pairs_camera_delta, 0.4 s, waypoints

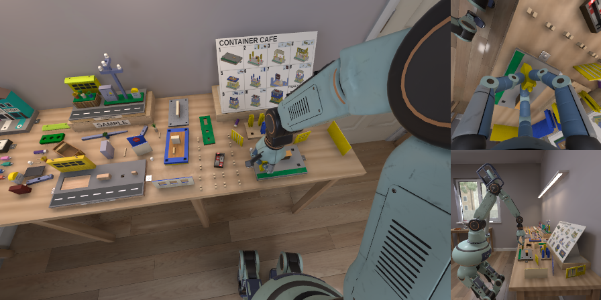R 140 46 687, -1 47 89, -12 -88 46, 11, tips 0 -11 144, 14 6 146, -14 5 146. Base. Camera 1448, 0 -54 -84

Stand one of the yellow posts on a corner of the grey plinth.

position x=+1 y=+2 z=+3 grip=-11 thumb thumb_x=+0 thumb_y=+2 thumb_z=-1 index index_x=-15 index_y=-3 index_z=-7 middle middle_x=+15 middle_y=-1 middle_z=-7
